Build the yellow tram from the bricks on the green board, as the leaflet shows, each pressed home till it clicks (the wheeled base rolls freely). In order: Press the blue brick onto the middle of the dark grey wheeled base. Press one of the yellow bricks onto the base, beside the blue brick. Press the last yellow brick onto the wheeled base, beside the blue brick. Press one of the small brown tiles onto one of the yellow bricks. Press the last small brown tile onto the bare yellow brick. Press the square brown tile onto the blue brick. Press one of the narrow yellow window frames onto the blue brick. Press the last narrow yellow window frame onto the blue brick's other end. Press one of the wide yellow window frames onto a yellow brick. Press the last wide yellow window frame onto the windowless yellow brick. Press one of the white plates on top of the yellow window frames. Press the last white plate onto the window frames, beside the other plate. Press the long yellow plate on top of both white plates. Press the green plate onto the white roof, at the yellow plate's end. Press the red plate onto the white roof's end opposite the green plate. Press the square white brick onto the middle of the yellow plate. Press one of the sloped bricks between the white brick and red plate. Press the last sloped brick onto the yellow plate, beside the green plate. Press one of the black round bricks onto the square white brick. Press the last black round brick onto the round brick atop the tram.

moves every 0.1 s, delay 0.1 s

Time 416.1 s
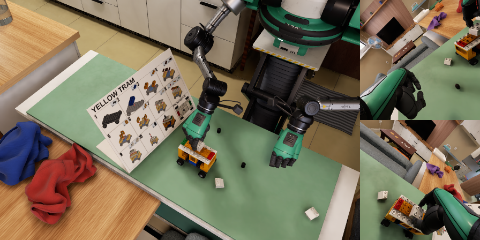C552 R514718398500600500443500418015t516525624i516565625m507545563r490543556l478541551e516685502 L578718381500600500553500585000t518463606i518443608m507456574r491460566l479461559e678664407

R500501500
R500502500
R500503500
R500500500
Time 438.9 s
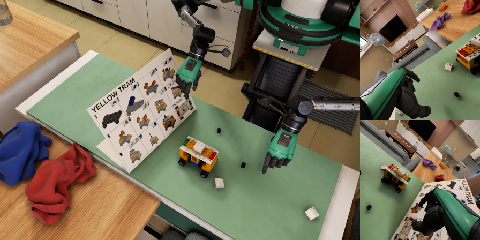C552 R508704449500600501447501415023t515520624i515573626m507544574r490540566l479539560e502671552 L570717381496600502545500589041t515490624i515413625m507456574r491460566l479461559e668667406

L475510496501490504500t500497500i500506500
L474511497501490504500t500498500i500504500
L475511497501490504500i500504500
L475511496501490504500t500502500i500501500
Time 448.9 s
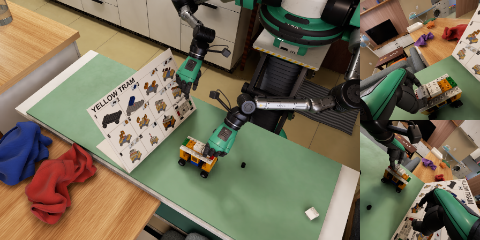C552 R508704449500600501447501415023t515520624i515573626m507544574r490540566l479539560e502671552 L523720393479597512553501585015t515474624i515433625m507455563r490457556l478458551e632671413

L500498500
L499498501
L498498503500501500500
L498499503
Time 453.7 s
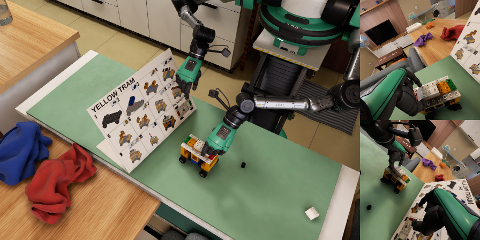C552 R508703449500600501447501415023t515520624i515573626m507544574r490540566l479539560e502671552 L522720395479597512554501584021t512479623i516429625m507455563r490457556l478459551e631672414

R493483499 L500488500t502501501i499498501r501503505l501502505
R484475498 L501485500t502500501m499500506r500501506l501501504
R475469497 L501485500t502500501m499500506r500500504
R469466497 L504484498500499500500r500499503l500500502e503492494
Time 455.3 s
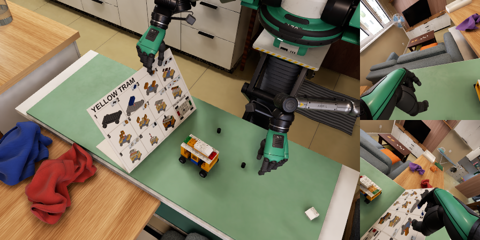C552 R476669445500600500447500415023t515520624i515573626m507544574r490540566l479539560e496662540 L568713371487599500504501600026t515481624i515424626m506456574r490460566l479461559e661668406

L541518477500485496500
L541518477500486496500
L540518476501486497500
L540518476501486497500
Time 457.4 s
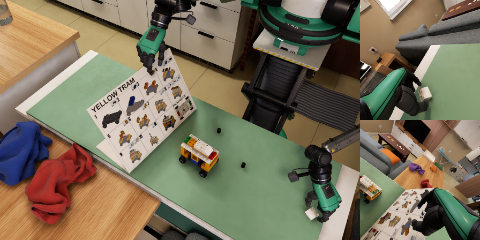C552 R476669445500600500447500415023t515520624i515573626m507544574r490540566l479539560e496662540 L611744347500600500457500591026t515481624i515424626m506456574r490460566l479461559e673674411

L500504500
hold
hold
Lt500497500i500504500
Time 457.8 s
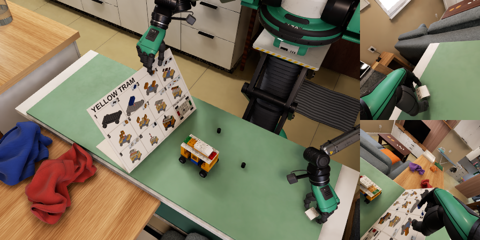C552 R476669445500600500447500415023t515520624i515573626m507544574r490540566l479539560e496662540 L611746347500600500457500590026t515481624i515424626m506456574r490460566l479461559e673674411

L500500500t500495500i500506500
Li500507500
Lt500496500i500507499
Lt500496500i500507499
Lt500496500i500506500
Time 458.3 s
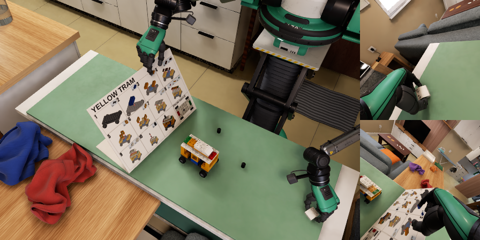C552 R476669445500600500447500415023t515520624i515573626m507544574r490540566l479539560e496662540 L611746347500600500457500590018t515477624i515431625m506457574r490460566l479461559e673674411

Li500504499
Lt501488497i501512497m500500498r500499498l500499498
Lt502480494i503520493m500500497r500500497l501500497
Lt502477493i503521493m500500497
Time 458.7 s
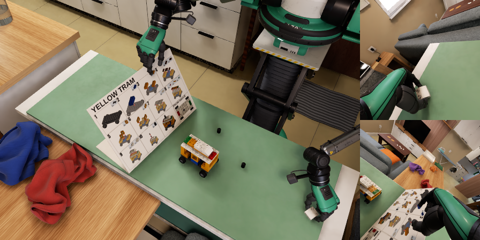C552 R476669445500600500447500415023t515520624i515573626m507544574r490540566l479539560e496662540 L611746347500600500457500590015t515475624i515433625m506456573r490460565l479461558e673674411

L500500500t502477493i504523492m500500497r500500497l501499497
Lm500500497r500500497l501499498
Li504523492m500500497l500500498
Lm500500497r500500497l500500498
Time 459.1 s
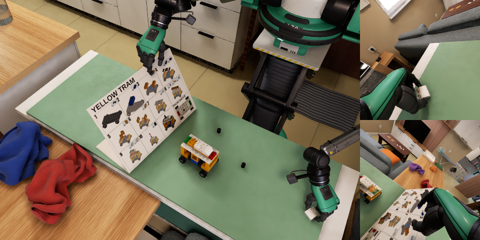C552 R476669445500600500447500415023t515520624i515573626m507544574r490540566l479539560e496662540 L611746347500600500457500590014t515474624i516434625m506456569r490460561l479460555e673674411

hold
L500498500m500500497r500499497l500499498
L500495500
L500492500m500500497l500499498
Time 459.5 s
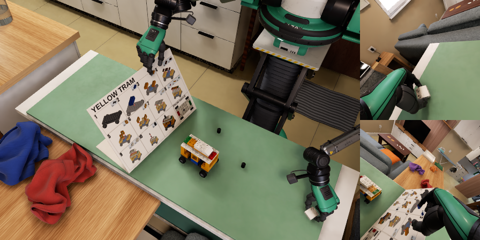C552 R476669445500600500447500415023t515520624i515573626m507544574r490540566l479539560e496662540 L611745347500600500457500590014t515474624i516434625m506456565r490459558l479460553e673674411

L500490500m500499498r500499498
L501489500
L501490500e502493497
L500494500m500499499r499498499l500499500e501495497
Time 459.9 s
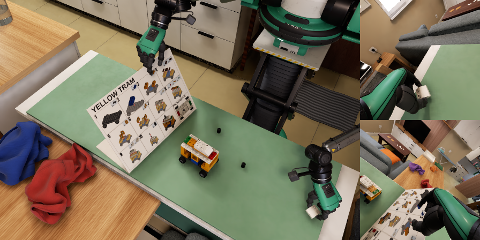C552 R476669445500600500447500415023t515520624i515573626m507544574r490540566l479539560e496662540 L611741347500600500457500590015t515474624i516434625m506455563r490459556l478459551e674672410

hold
hold
hold
L496491502500501500500
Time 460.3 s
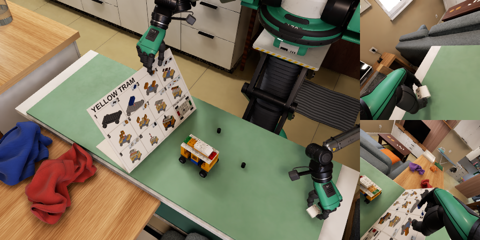C552 R476669445500600500447500415023t515520624i515573626m507544574r490540566l479539560e496662540 L611741347500600500457500590015t515474624i516434625m506455563r490457556l478458551e674672410

L491483506500503500500
L479479512500506500500
L469479518500509500500
L461479522500511500500
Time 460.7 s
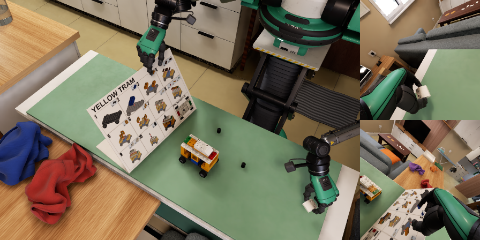C552 R477669445500600500447500415023t515520624i515573626m507544574r490540566l479539560e496662540 L603733352500600500465500594015t515474624i516434625m506455563r490457556l478458551e673671409

L458480524501512500500e482497496
L457481525501512500500e481497496
L457480524500512501500e478498496
L458482525500512500500e477499497
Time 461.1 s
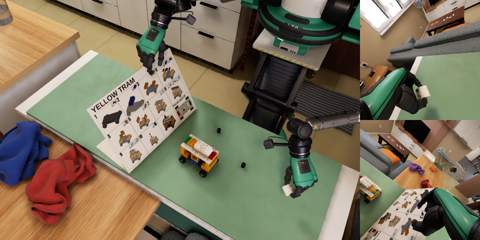C552 R476669445500600500447500415023t515520624i515573626m507544574r490540566l479539560e496662540 L584724362499600500482500598015t515474624i516434625m506455563r490457556l478458551e664670407

L458480524500512500500
L457481524500512501500
L457481524501512501500
L458481524501512501500
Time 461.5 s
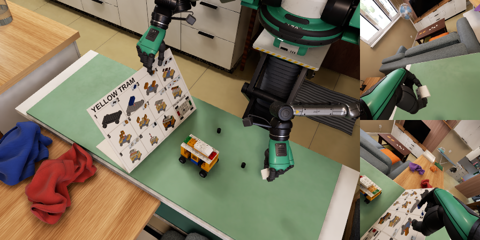C552 R476669445500600500447500415023t515520624i515573626m507544574r490540566l479539560e496662540 L566716372499600501500499600015t515474624i516434625m506455563r490457556l478458551e652669407

L458481524500512501500e470492501
L458481524500512501500e469490502
L457481525500513500500e468491504
L456485525500513500500e466493507
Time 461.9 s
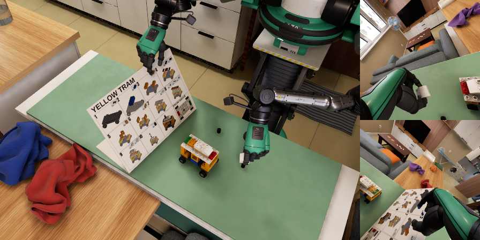C552 R476669445500600500447500415023t515520624i515573626m507544574r490540566l479539560e496662540 L547708383499600501519499598015t515474624i516434625m506455563r490457556l478458551e639666408

L455488524500512501500e466493509
L454492523500512501500
L454496523500512501500
L454501523500512501500
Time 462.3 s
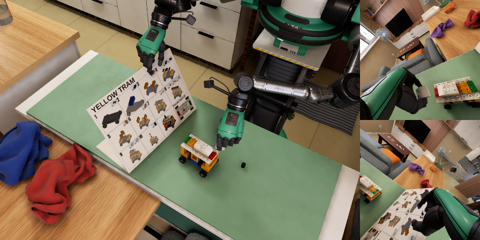C552 R476669445500600500447500415023t515520624i515573626m507544574r490540566l479539560e496662540 L527704393499600502536499593015t515474624i516434625m506455563r490457556l478458551e623663413

L454506523500512501500e465492521
L458512520500511501500e468488520
L466514516500509501500e474486517
L479516510500506501500e484490511
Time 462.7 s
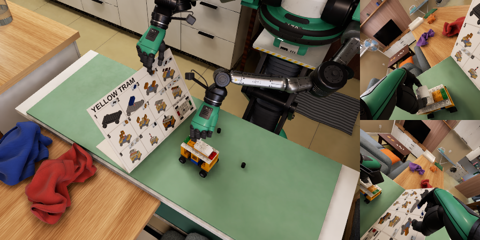C552 R476669445500600500447500415023t515520624i515573626m507544574r490540566l479539560e496662540 L509708402499600502551499586015t515474624i516434625m506455563r490457556l478458551e609658422

L491516504500503501500e492495505
L498510500
L500503499
hold
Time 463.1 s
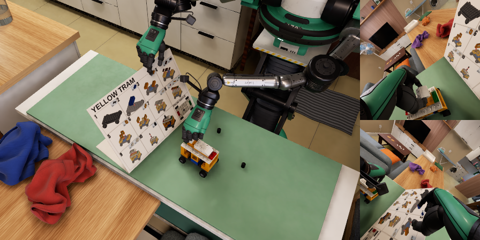C552 R476669445500600500447500415023t515520624i515573626m507544574r490540566l479539560e496662540 L507713403498600502553499585015t515474624i516434625m506455563r490457556l478458551e607657424

hold
L501500500
L502501501500503500500
L504503502500506500500
L504503503499507500500
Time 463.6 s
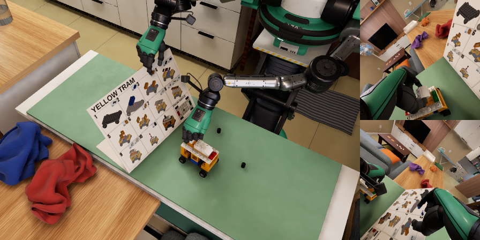C552 R476669445500600500447500415023t515520624i515573626m507544574r490540566l479539560e496662540 L508713403498600502557499582015t515474624i516434625m506455563r490457556l478458551e609657422

L504503502499507500500
L502504501
L501506500
L500506500
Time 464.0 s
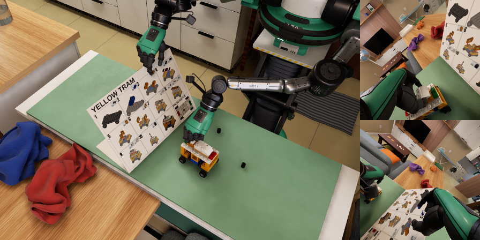C552 R476669445500600500447500415023t515520624i515573626m507544574r490540566l479539560e496662540 L509715404499600502562500578015t515474624i516434625m506455563r490457556l478458551e611659421

L500505500
L500504500
L500504501
L500503501
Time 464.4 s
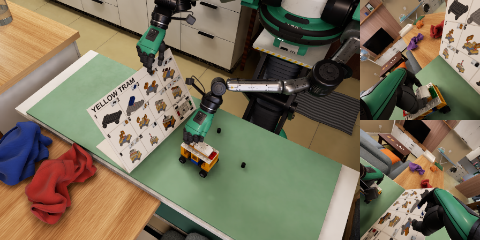C552 R476669445500600500447500415023t515520624i515573626m507544574r490540566l479539560e496662540 L508718404499600502562500579015t515474624i516434625m506455563r490457556l478458551e610660422

L501503500
hold
L500502500
L500502500
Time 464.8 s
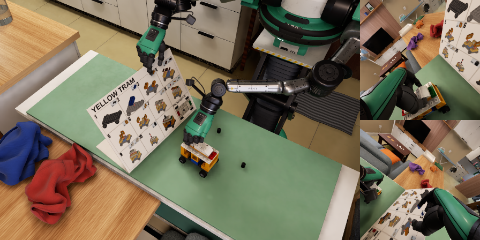C552 R476669445500600500447500415023t515520624i515573626m507544574r490540566l479539560e496662540 L509719404499600502562500579015t515474624i516434625m506455563r490457556l478458551e610660422

L500502500
L500501500t503477493
L500501500
L500502500
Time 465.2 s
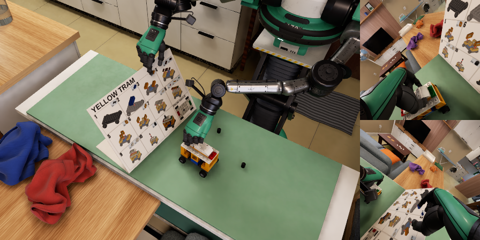C552 R476669445500600500447500415023t515520624i515573626m507544574r490540566l479539560e496662540 L508719404499600502562500579015t515474624i516434625m506455563r490457556l478458551e610660422

L500503500
L500500500
hold
hold
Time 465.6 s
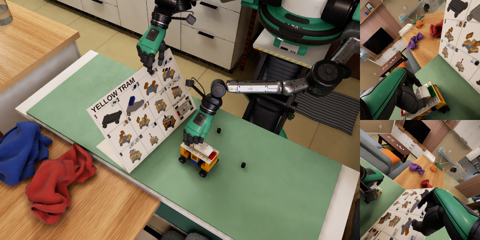C552 R476669445500600500447500415023t515520624i515573626m507544574r490540566l479539560e496662540 L508719404499600502562500579015t515474624i516434625m506455563r490457556l478458551e610660422

hold
hold
hold
hold
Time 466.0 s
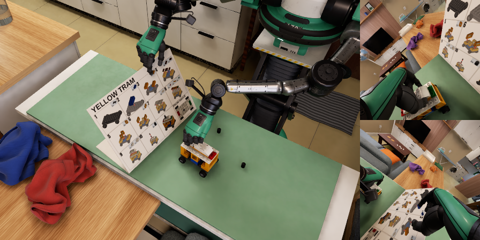C552 R476669445500600500447500415023t515520624i515573626m507544574r490540566l479539560e496662540 L508719404499600502562500579015t515474624i516434625m506455563r490457556l478458551e610660422

hold
L501499500
L501498500
L502497500500501500500
L503498500
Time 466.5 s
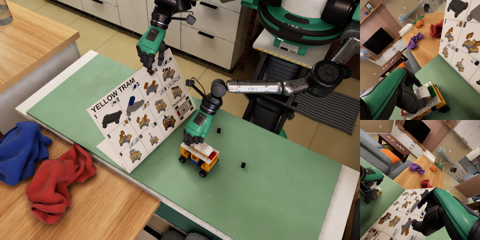C552 R476669445500600500447500415023t515520624i515573626m507544574r490540566l479539560e496662540 L509719404499600502562500578015t515474624i516434625m506455563r490457556l478458551e611660421

L502499499500501500500
L501500499
hold
L501500500
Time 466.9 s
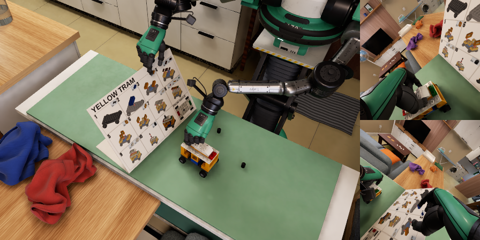C552 R476669445500600500447500415023t515520624i515573626m507544574r490540566l479539560e496662540 L509719404499600502563500578015t515474624i516434625m506455563r490457556l478458551e611660421

L501502500
L500503500
L500503501
L501502502
